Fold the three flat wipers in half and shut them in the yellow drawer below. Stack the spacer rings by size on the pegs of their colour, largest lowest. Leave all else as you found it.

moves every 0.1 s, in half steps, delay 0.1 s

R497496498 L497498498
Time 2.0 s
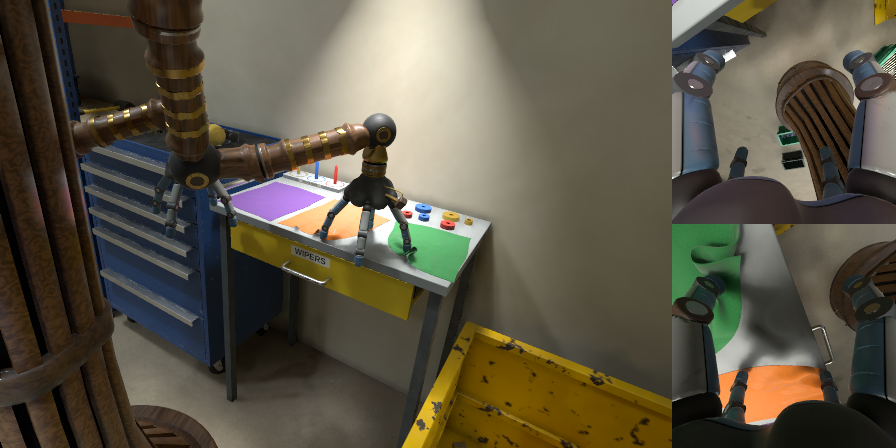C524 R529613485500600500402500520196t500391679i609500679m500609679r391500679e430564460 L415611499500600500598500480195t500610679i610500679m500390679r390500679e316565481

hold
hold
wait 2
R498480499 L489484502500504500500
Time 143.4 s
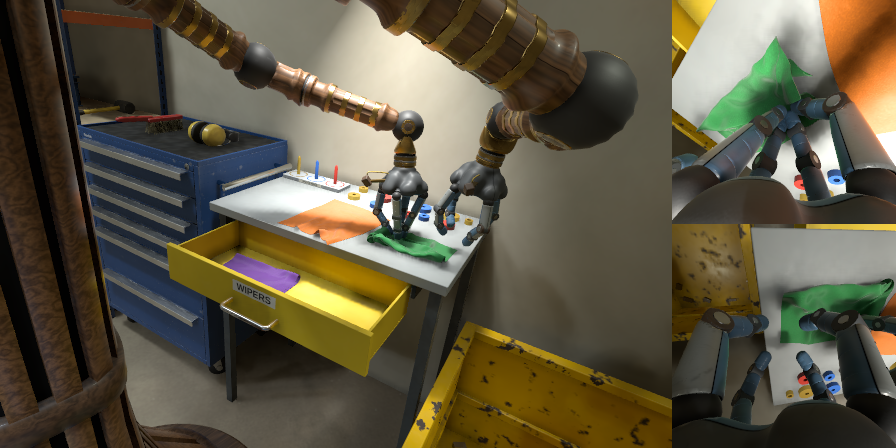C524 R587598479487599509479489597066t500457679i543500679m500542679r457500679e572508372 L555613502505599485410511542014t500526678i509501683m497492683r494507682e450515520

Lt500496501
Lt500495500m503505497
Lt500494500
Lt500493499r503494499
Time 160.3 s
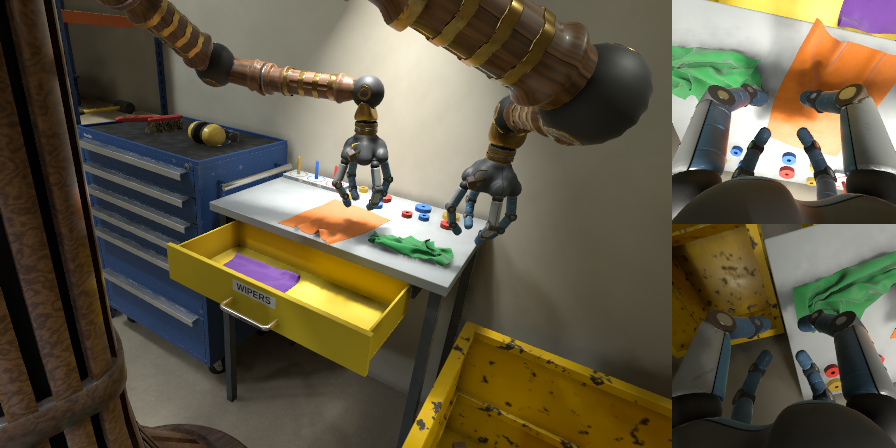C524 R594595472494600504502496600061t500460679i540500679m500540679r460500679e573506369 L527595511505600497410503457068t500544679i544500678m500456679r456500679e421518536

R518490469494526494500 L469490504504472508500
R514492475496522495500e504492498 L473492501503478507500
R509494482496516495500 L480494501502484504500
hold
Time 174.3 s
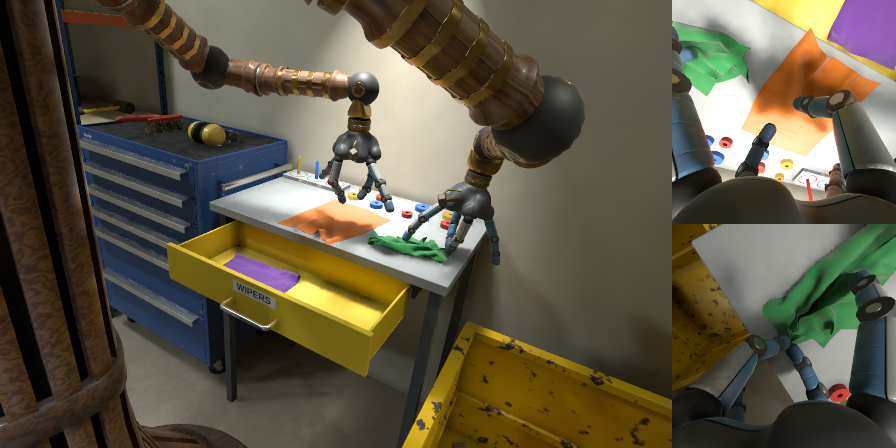C524 R585612482486599502516500599000t500500676i615500677m500518675r380500676e566515383 L520593512501600500420501440043t500532679i646500657m500469679r357500660e418520537

R512478493r502500501
R513480492i501500499r501500500
R512484493i501500499
R509488494i502500499r501500500
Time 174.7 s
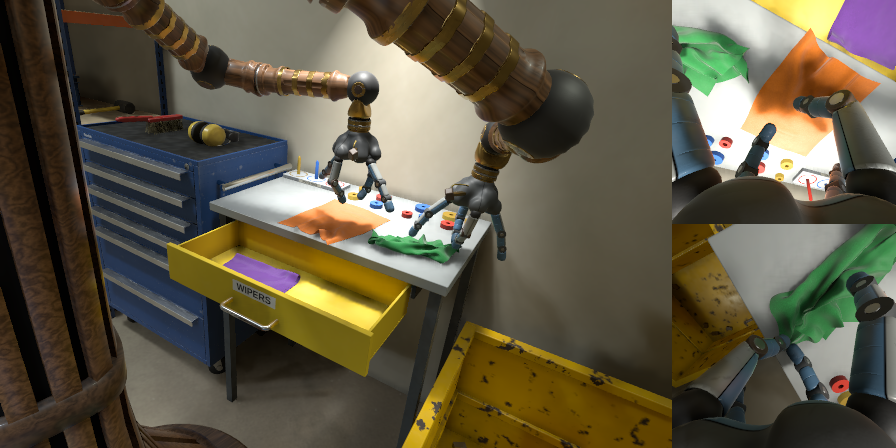C524 R588608481486599503516500599000t500499677i613500678m500519676r382500677e567513382 L520593512501600500420501440043t500532679i646500657m500469679r357500660e418520537

Rr502500500
Rr502500501
R497498501
hold
R498496499
R502496497
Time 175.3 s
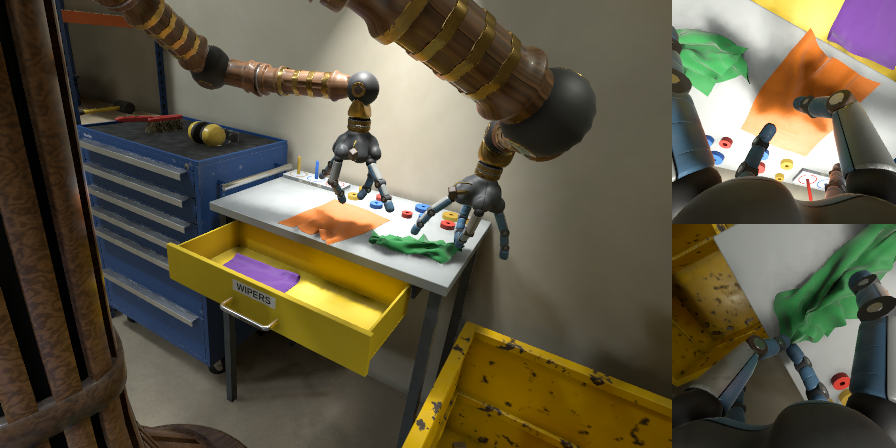C524 R589607481486599502516500599000t500499677i616500677m500519676r384500677e568513382 L520593512501600500420501440043t500532679i646500657m500469679r357500660e418520537

R507494497501500503500
R512490496501500506500
R517486497501500506500
R519486496499500504500
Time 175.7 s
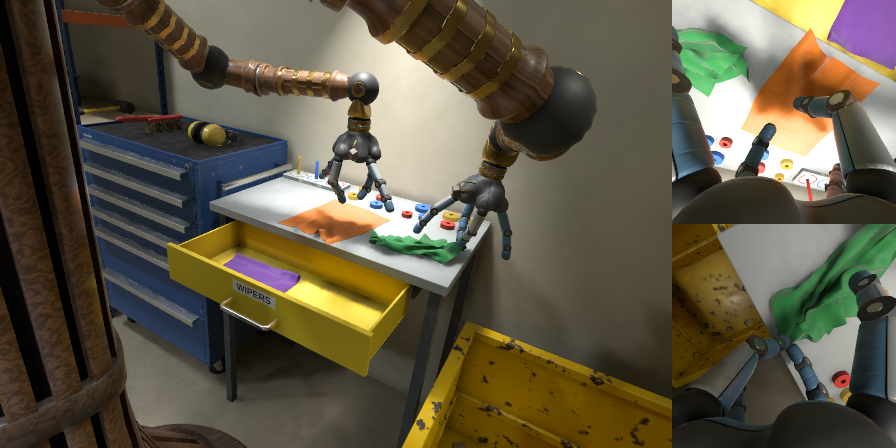C524 R591607480484599503516500599000t500499677i616500677m500519676r384500677e568512382 L520593512501600500420501440043t500532679i646500657m500469679r357500660e418520537

R518488495499500504500
R513490494501500503500
R509492497501500503500
hold
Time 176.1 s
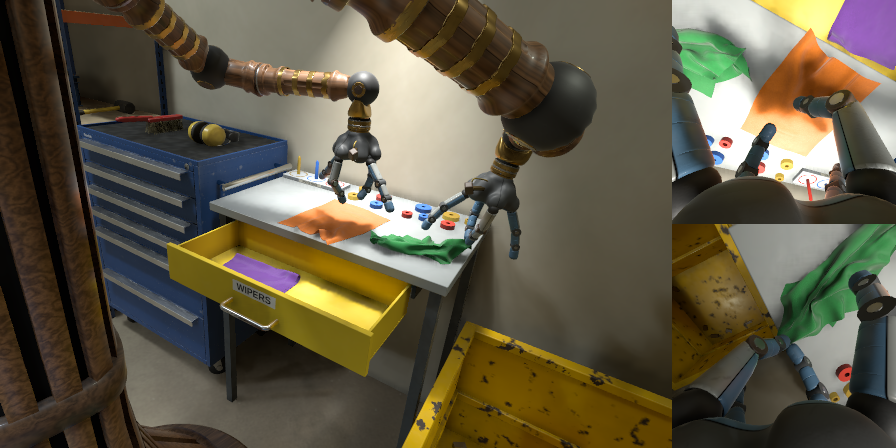C524 R595604479480598503516500599000t500499677i616500677m500519676r384500677e568511383 L520593512501600500420501440043t500532679i646500657m500469679r357500660e418520537

hold
hold
Ri496500501r502500500
Ri493500502r504500501
Ri485500505r515500506
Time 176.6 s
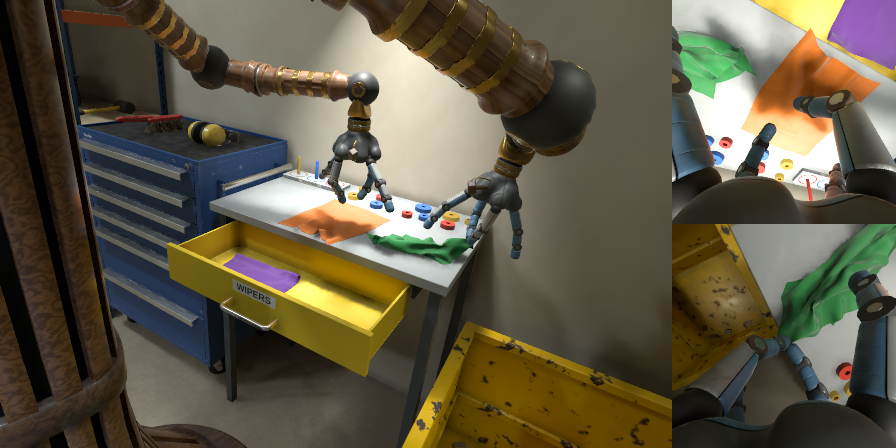C524 R596604479479598503516500599000t500499677i615500677m500519676r384500677e568511384 L520593512501600500420501440043t500532679i646500657m500469679r357500660e418520537

Ri485500505r515500505
Ri485500504r515500505
Ri485500504r516500504
Ri484500503r516500503
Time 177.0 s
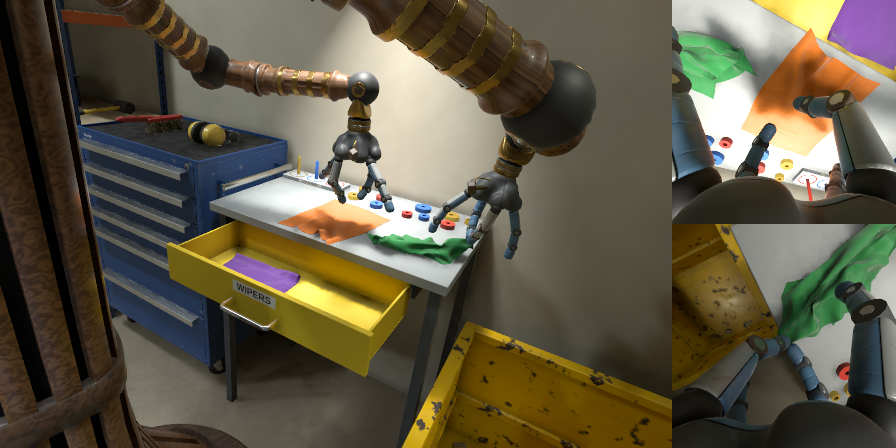C524 R596604479480598503516500599000t500499677i598500682m500519676r401500683e568511384 L520593512501600500420501440043t500532679i646500657m500469679r357500660e418520537

Ri484500502r516500503
Ri484500502r516500502
Ri484500501r516500501
Ri484500500r516500501
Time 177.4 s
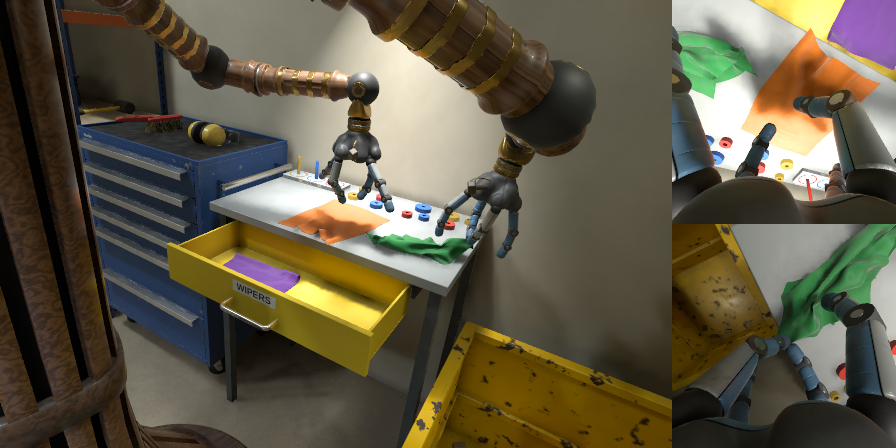C524 R596604479480598503516500599000t500499677i579500686m500518676r420500687e568511384 L520593512501600500420501440043t500532679i646500657m500469679r357500660e418520537

Ri484500500m500490495r516500500
Ri485500499r512500499 L498498499500498500500
Ri488500498r508500499 L507500497500492500500
Rr506500498 L515502495500486500500
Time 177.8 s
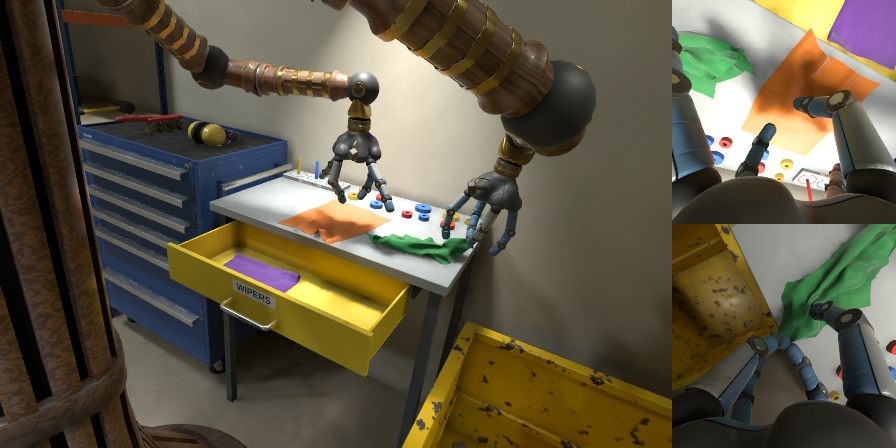C524 R596604479480598503516500599000t500498678i559500686m500517675r439500687e568511384 L520593512500600500421501439043t500532679i646500657m500469679r357500660e418520537

Ri494500498r505500498 L526504493498478499500
Ri495500498r505500498 L535504490499472497500
Ri495500498r505500498 L538504489499470497500
Ri495500498r505500498 L538504489498470499500
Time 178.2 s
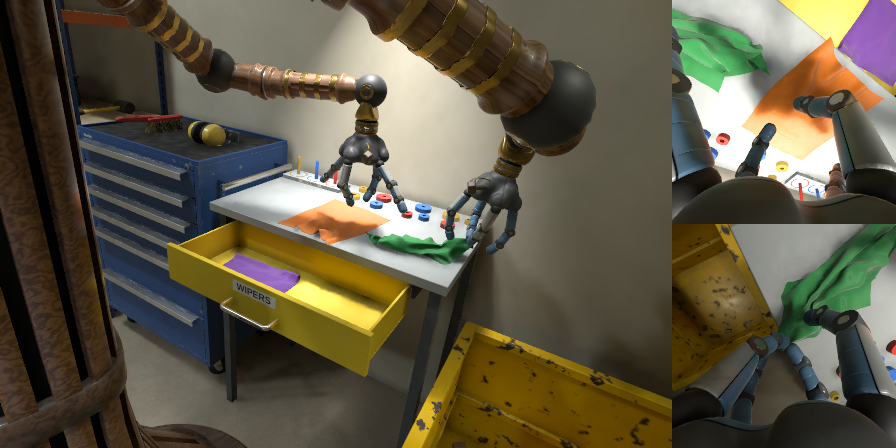C524 R596604479480598503516500599000t500498678i550500683m500517675r446500685e568511384 L526594511501600500431500427043t500532679i646500657m500469679r357500660e423521533

Ri496500498r505500498 L538504489499470497500e542500480
Ri496500498r505500498 L538504489499470497500
Ri497500498r504500498 L537504491499468497500
Rr504500498 L537504488499468497500
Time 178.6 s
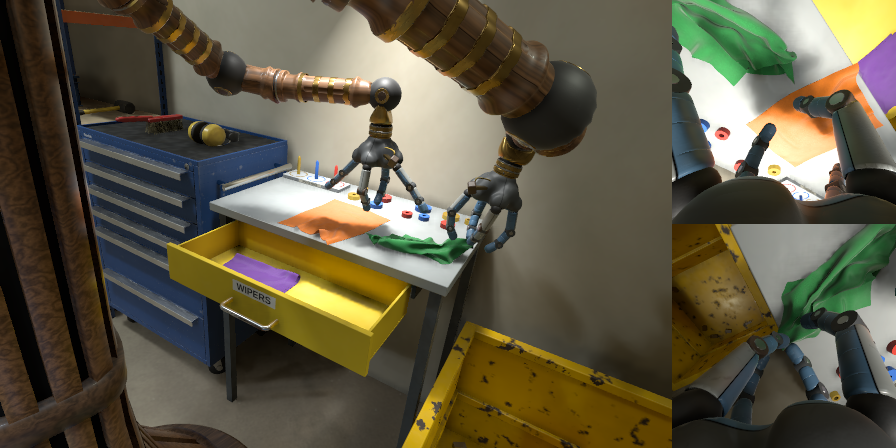C524 R596604479480598503516500599000t500498678i545500681m500517675r452500682e568511384 L535595509501600499450500413043t500532679i646500657m500469679r357500660e431522529

Rr504500497 L538504489499470497500
L541508489499472497500
L544512488501474496500
L547514487502478494500e545492472
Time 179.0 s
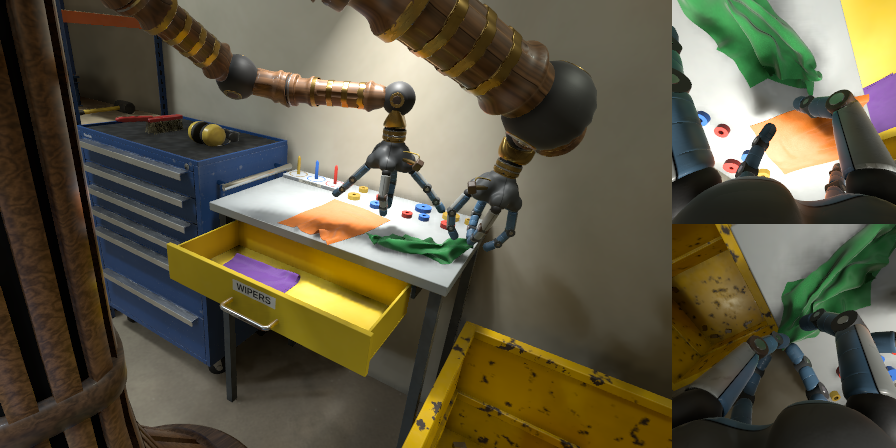C524 R596604479480598503516500599000t500498678i543500679m500517675r458500679e568511384 L545597506502600498472499404043t500532679i646500657m500469679r357500660e439523523

L548518486501482496500
L549518484501482496500
L539516488502486494500
L527510491502490494500
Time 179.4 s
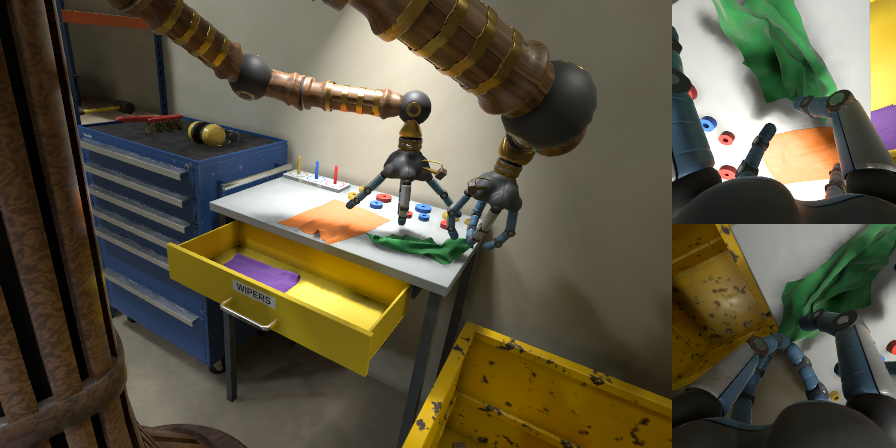C524 R596604479480598503516500599000t500498678i543500679m500517675r458500679e568511384 L556602503504600499488499401043t500532679i646500657m500469679r357500660e449522516

L512504496
hold
hold
hold
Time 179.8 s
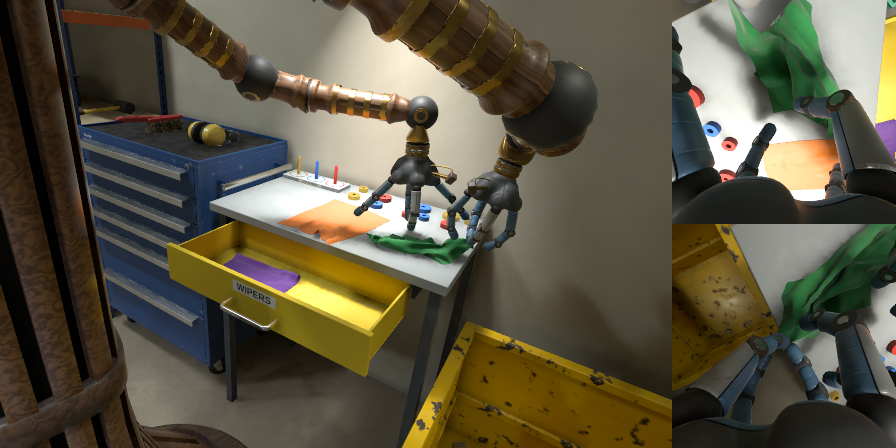C524 R596604479480598503516500599000t500498678i543500679m500517675r458500679e568511384 L560603502506600500493500400043t500532679i646500657m500469679r357500660e452522513

hold
L496500499496502499500
L496502499491506499500
L494504498488508497500
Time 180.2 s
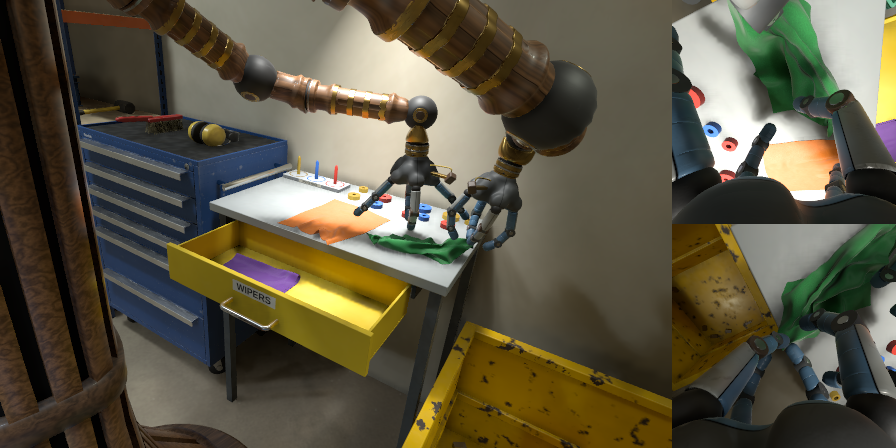C524 R596604479480598503516500599000t500498678i543500679m500517675r458500679e568511384 L560603502507600498492499400043t500532679i646500657m500469679r357500660e451522513

L492508497483512496500
L492510497481512497500
L494510498482512495500
L494510498483512496500
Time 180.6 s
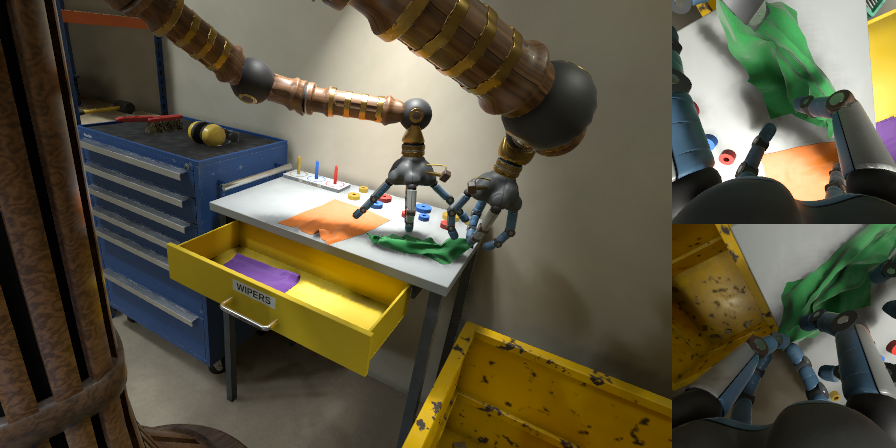C524 R596604479480598503516500599000t500498678i543500679m500517675r458500679e568511384 L559605501508599486484488402043t500532679i646500657m500469679r357500660e449524514

L493514500485510497500
L495518497489506498500
L496522499
L496514499
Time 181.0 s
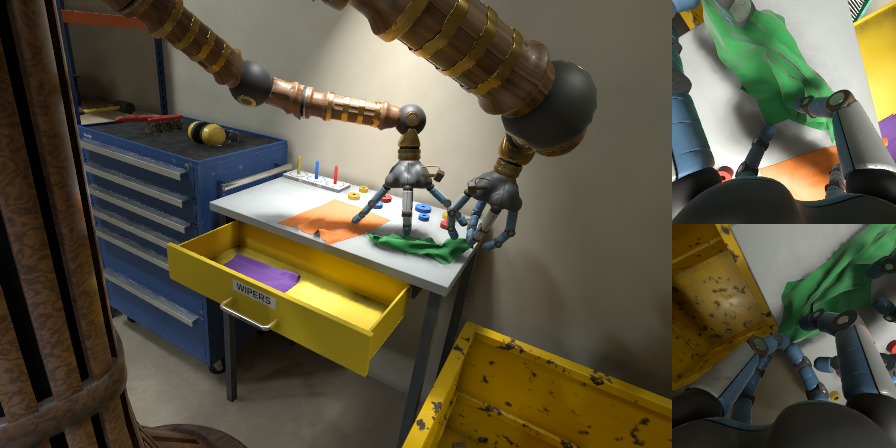C524 R596604479480598503516500599000t500498678i543500679m500517675r458500679e568511384 L559609500509596475476477405043t500532679i646500657m500469679r357500660e449525513

hold
hold
hold
hold
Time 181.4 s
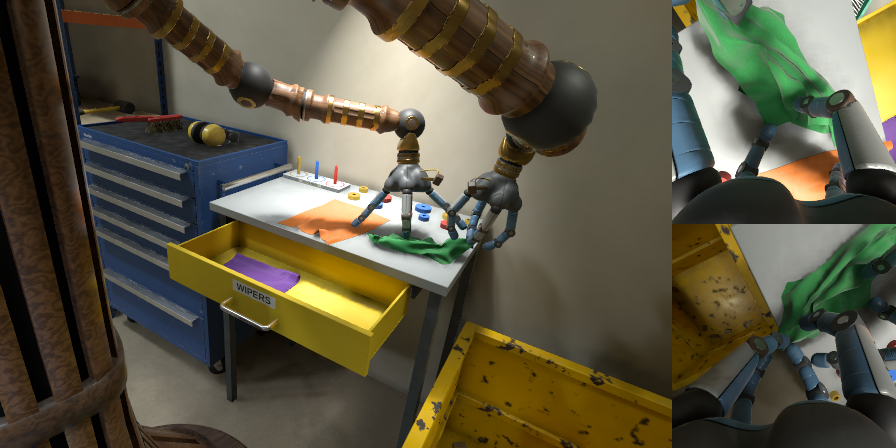C524 R596604479480598503516500599000t500498678i543500679m500517675r458500679e568511384 L559611500509596475476477405043t500532679i646500657m500469679r357500660e449526512

L496500499
hold
L497500498
L498500499
L498502499
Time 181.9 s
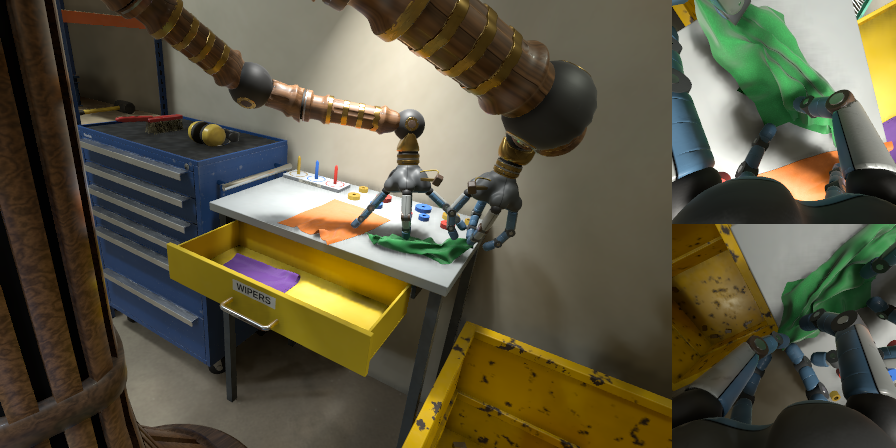C524 R596604479480598503516500599000t500498678i543500679m500517675r458500679e568511384 L559611500509596475477477405043t500532679i646500657m500469679r357500660e449526512

hold
L496500499
L496502499
hold
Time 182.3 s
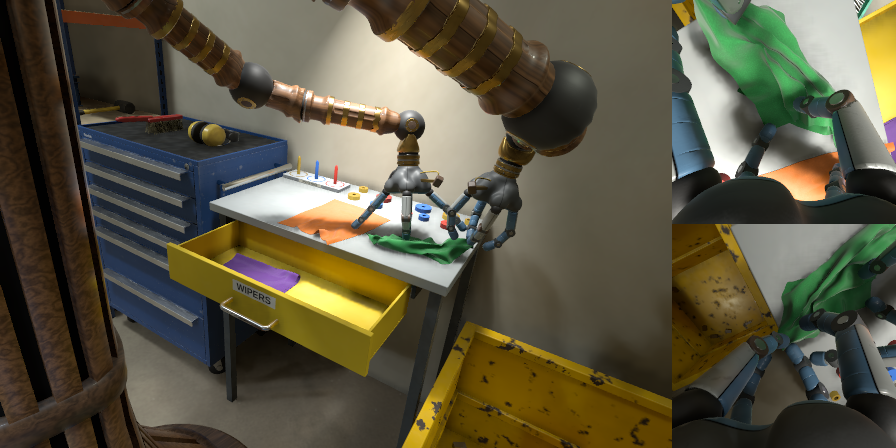C524 R596604479480598503516500599000t500498678i543500679m500517675r458500679e568511384 L559612500509596475477477405043t500532679i646500657m500469679r357500660e449526511

L497500498
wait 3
L497498501
L499500504
L502500508
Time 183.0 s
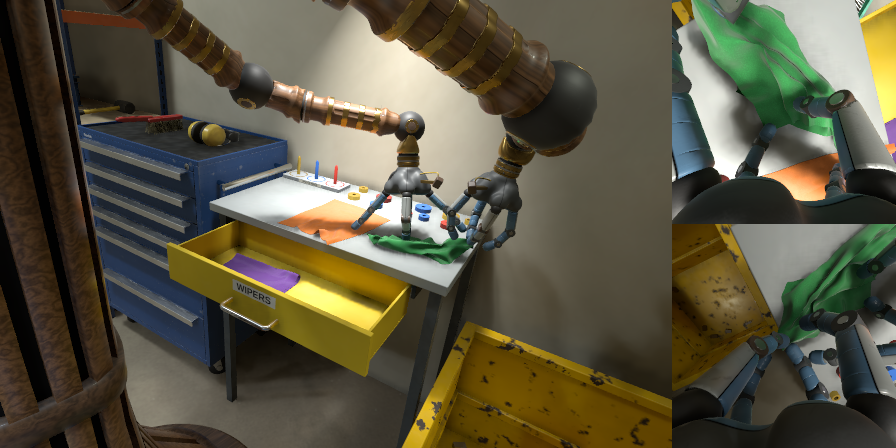C524 R596604479480598503516500599000t500498678i543500679m500517675r458500679e568511384 L559613500509596475477477405043t500532679i646500657m500469679r357500660e449526511

L505500511
L507502514
L508502517m501497501
L510502518
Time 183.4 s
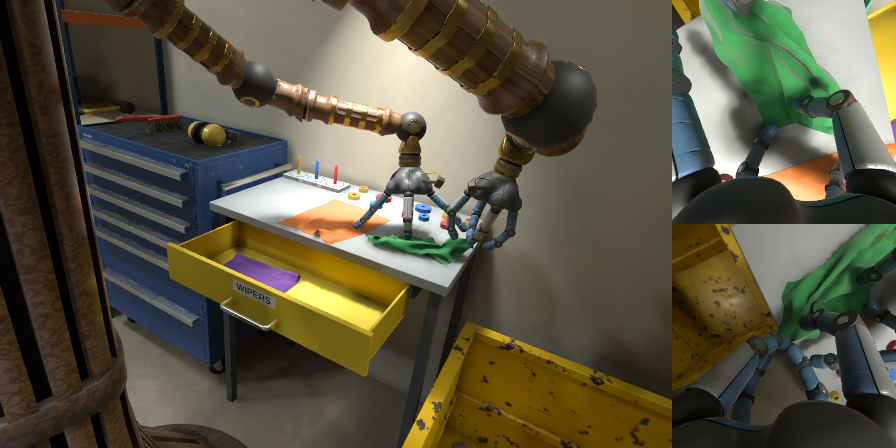C524 R596604479480598503516500599000t500498678i543500679m500517675r458500679e568511384 L561613502509596475476477405041t500532679i646500657m499471678r357500660e452525510

L510500518m501494502
L510500518m501493503
L510502518m501492503
L510502518m501491504
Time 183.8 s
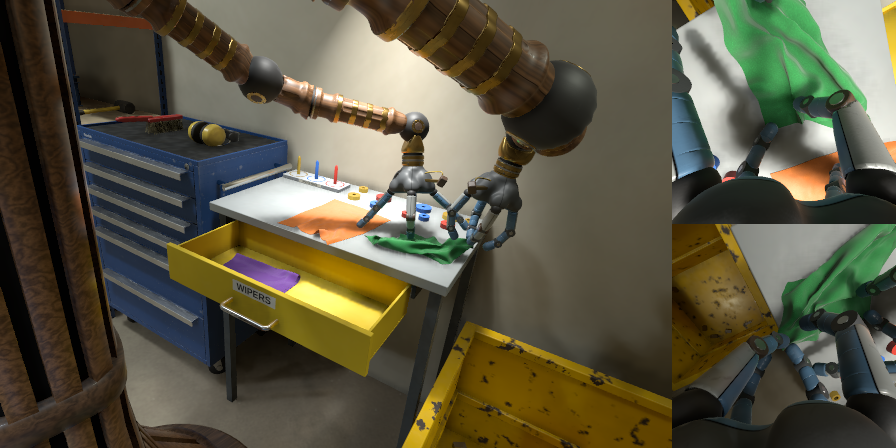C524 R596604479480598503516500599000t500498678i543500679m500517675r458500679e568511384 L564614506508596475476477406039t500532679i646500657m500473677r357500660e456522508

L508502517m501489504
L505502515m501488505
L502502511m501486505
Lm502485506
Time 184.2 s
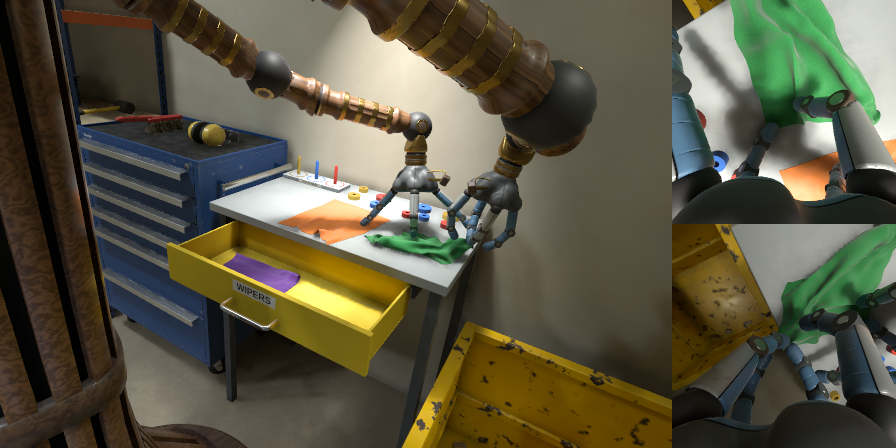C524 R596604479480598503516500599000t500498678i543500679m500517675r458500679e568511384 L566614510508596475476477406038t500532679i646500657m499474676r357500660e461518506

L498502503m502484506
Lm502483507
Lm502481507
Lm502480507
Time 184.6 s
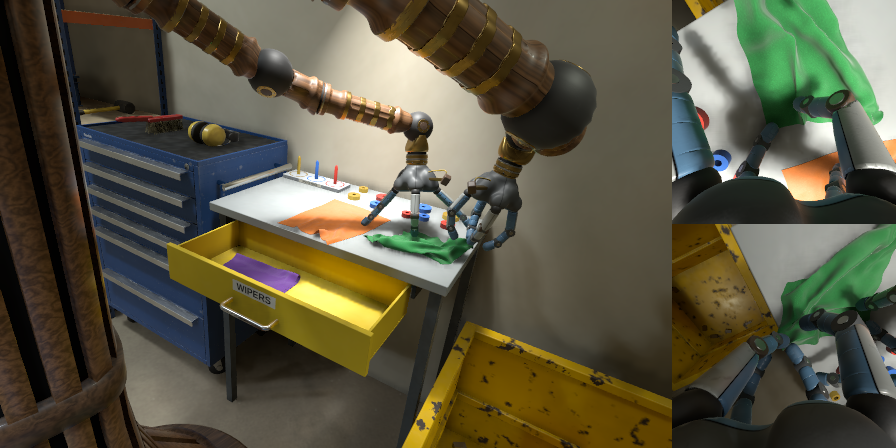C524 R596604479480598503516500599000t500498678i543500679m500517675r458500679e568511384 L567614510509596475477477405039t500532679i646500657m499473676r357500660e462518505

Lm503480507
L496496499t500496500m501494504r497500497
L494494501t500494498i498500502m501503500r498500499
L494496501506500499500t500486494i495500505m500518492r502500502
L495496497511500498500t500483491i492500506m500525486r506500505
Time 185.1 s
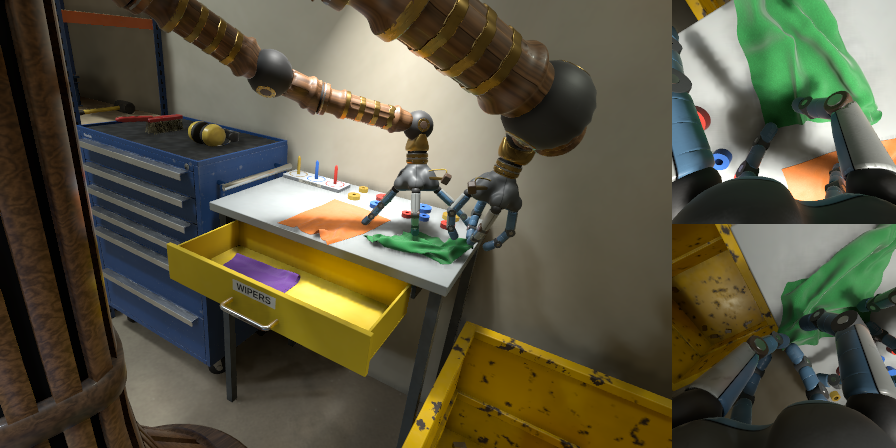C524 R596604479480598503516500599000t500498678i543500679m500517675r458500679e568511384 L567613510509596475477478405037t500528678i645500658m500472678r356500660e462518505

L495494489515498495500t500489495i492500506m500517491r508500506
L496496488515498495500t500510506i503500497m500485508r499500499
L497498491514498497500i508500494r492500493
hold
